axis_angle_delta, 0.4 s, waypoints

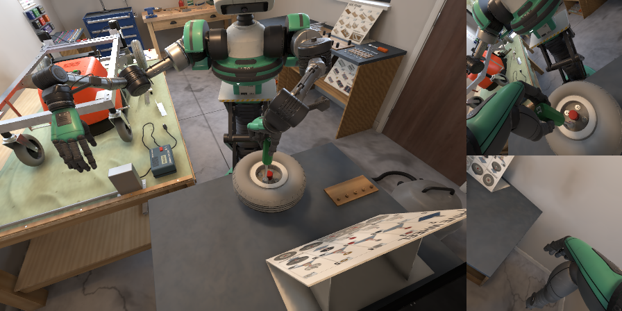R 584 -435 282, 0 0 -100, 89 46 0, 95, tips 15 -8 124, 21 102 126, 4 102 125, -12 103 122, -27 100 104. L 527 81 257, 0 0 -100, 91 41 0, 23, tips 15 -27 125, 25 -67 126, 7 -65 125, -10 -43 56, -22 -42 51. Base. Camera 1016 49 690, -72 -11 -69, -8 99 -7

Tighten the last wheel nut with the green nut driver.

right position: 0.0 -0.1 0.0; rotation: -0.98 0.00 0.21 0.1; gripper: 9.6; thumb: 0.0 -0.1 0.0; index: 0.0 0.1 -0.1; middle: 0.0 0.0 0.0; little: 0.0 0.1 -0.1
left position: 0.0 0.0 -0.1; rotation: 0.11 0.42 0.90 0.4; gripper: 2.7; thumb: 0.0 0.1 0.0; index: 0.0 -0.2 0.0; middle: 0.0 -0.2 0.0; ring: 0.0 0.0 0.0; little: 0.0 0.0 0.1
base: 0.0 0.0 0.0
